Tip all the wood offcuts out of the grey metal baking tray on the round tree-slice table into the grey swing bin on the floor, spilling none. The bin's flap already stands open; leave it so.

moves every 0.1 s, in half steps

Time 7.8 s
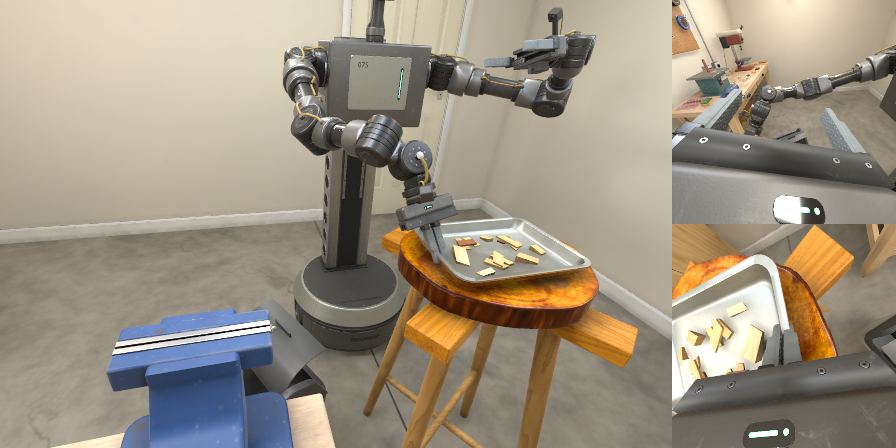C527 R559597402534583455406525475003e488549475 L599501482406507466470534589110e682532558

R502458502
R502466502
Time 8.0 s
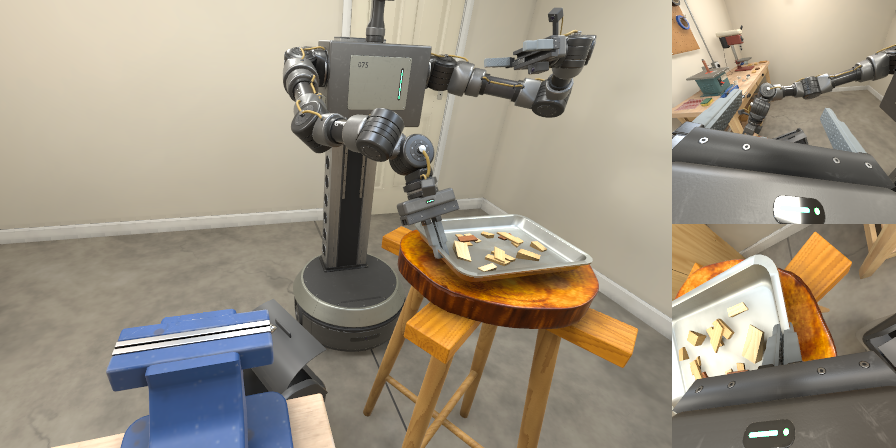C527 R559593402534583455406525475003e489547474 L599501482406507466470534589110e682532558

R500482502
R500494500
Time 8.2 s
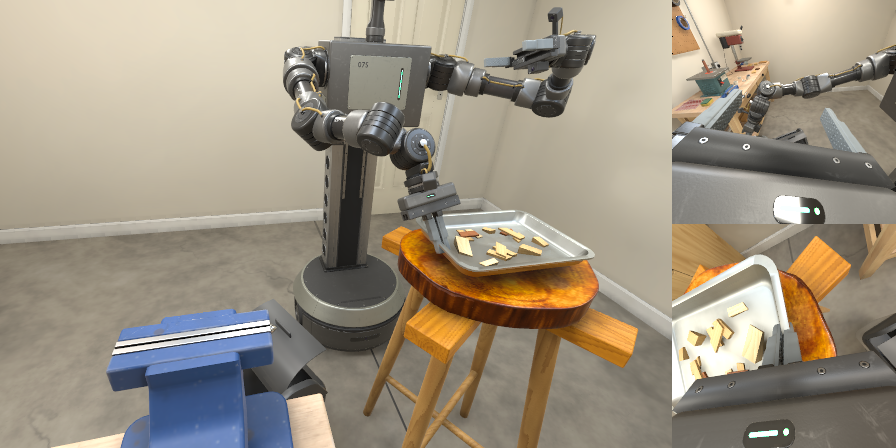C527 R559592402534583455406525475003e489546474 L599501482406507466470534589110e682532558

R500496500502500494500
hold
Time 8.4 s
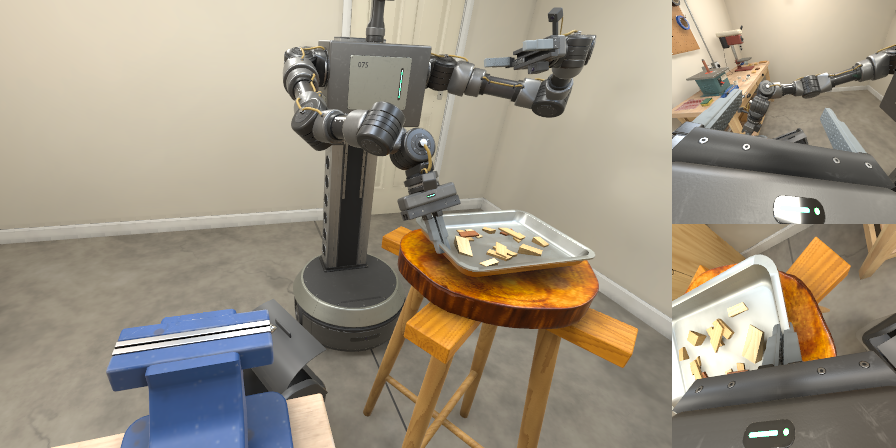C527 R559591402535583456407526475003e489546474 L599501482406507466470534589110e682532558

hold
R484496495
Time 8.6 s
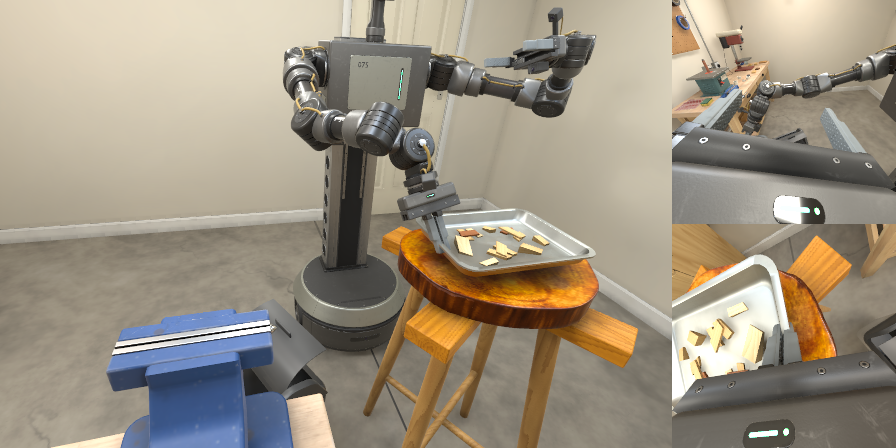C527 R559591402535583456407526475003e489546474 L599501482406507466470534589110e682532558

R465494488500502496500e476512499
R435492477e456510496
